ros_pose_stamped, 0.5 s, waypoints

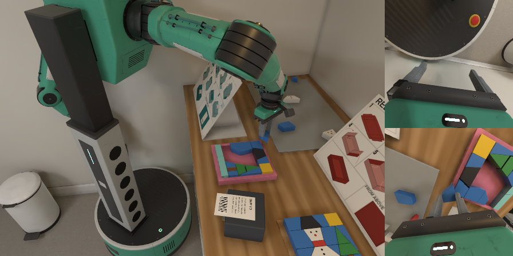R 202 -605 945, 0 0 -100, -95 32 0, 32. L 84 241 467, -1 0 -100, -64 76 0, 110. Base. Camera -564 -813 1593, 63 45 -63, 55 -83 -5
right_pose: {position: {x: 0.2018, y: -0.6048, z: 0.9450}, orientation: {x: 0.583, y: -0.813, z: -0.001, w: 0.001}}
right_gripper: {position: 0.0325}
left_pose: {position: {x: 0.0843, y: 0.2410, z: 0.4675}, orientation: {x: 0.343, y: -0.939, z: 0.000, w: 0.004}}
left_gripper: {position: 0.1100}
base: {forward: 0.0000, left: 0.0000, turn_left: 0.000}

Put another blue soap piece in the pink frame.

right_pose: {position: {x: 0.1063, y: -0.5222, z: 0.9455}, orientation: {x: 0.383, y: -0.924, z: -0.003, w: 0.006}}
right_gripper: {position: 0.0265}
left_pose: {position: {x: 0.0845, y: 0.2412, z: 0.4673}, orientation: {x: 0.343, y: -0.939, z: 0.000, w: 0.005}}
